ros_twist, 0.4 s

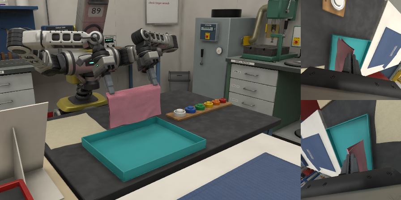R 524 -146 200, 47 0 -88, -88 0 -47, 2. L 522 62 201, 47 0 -88, 88 0 47, 2. Base. Camera 1395 -621 473, -76 58 -30, 61 80 0

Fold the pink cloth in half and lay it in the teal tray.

right_twist: {linear: {x: 0.218, y: -0.025, z: -0.029}, angular: {x: 0.01, y: -0.40, z: 0.00}}
right_gripper: {position: 0.000}
left_twist: {linear: {x: 0.219, y: -0.025, z: -0.030}, angular: {x: 0.00, y: -0.38, z: 0.00}}
left_gripper: {position: 0.000}
cmd_vel: {linear: {x: 0.000, y: 0.000}, angular: {z: 0.000}}
